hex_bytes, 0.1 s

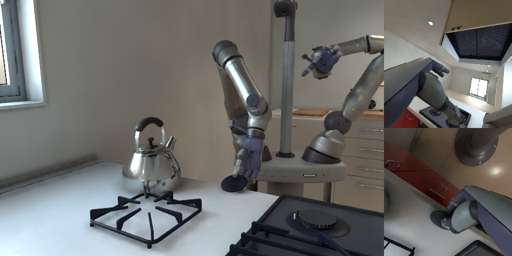R 139 334 956, -50 41 -76, 23 91 33, 4, tips 17 38 136, 23 59 138, 6 59 137, -12 59 133. L 462 -32 1178, -68 28 -68, -39 64 66, 106, tips 17 12 136, 28 -115 137, 5 -116 138, -18 -116 134. Camera 361, 0 17 98, 100 2 0

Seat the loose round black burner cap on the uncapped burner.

77272A7E57FF7E87F3FFF800800800800800800800800800800800800800800800800800800000800800800800800800800800800800800800
